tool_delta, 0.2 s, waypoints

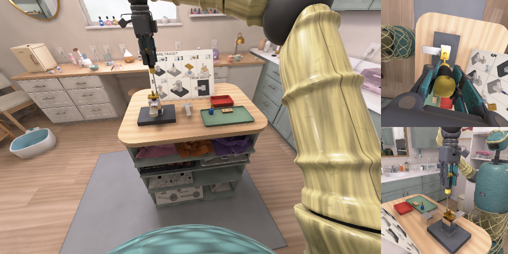R -178 158 634, 0 100 0, 1 0 100, 31. Base. Camera 464, -1 65 76, 100 2 0

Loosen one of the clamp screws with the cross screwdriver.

R501501499500500556469 B500500500
